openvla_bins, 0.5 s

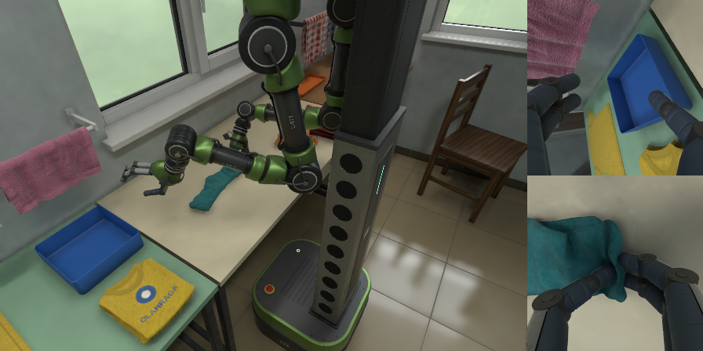R -102 -49 1378, 2 79 61, 57 -51 64, 3, tips 0 -8 142, 12 11 145, -12 12 145. L -380 27 953, -88 32 35, 47 60 65, 70, tips 0 44 146, 12 -44 147, -12 -43 147. Base. Camera 979, -3 -78 -62

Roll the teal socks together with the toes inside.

126 130 126 127 127 129 0 128 133 126 128 123 126 128 123 126 128 128 128 128 128 128 142 128 128 128 128 128 128 128 128 128 128 128 128
